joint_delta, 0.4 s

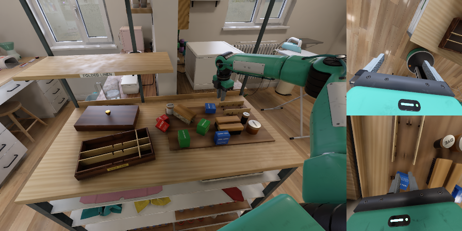R joints 111 55 -123 71 -81 81 100, 669 -547 112, 1 -13 -99, -100 -5 0, 23. L joints 138 68 -123 104 109 -98 32, 513 438 268, 0 0 -100, 0 -100 0, 110. Torso joints 624. Base. Head -23 39. Camera 134 -33 545, 71 -30 -63, -38 -92 0

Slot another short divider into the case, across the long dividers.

R436485527294582508459500 B500500500
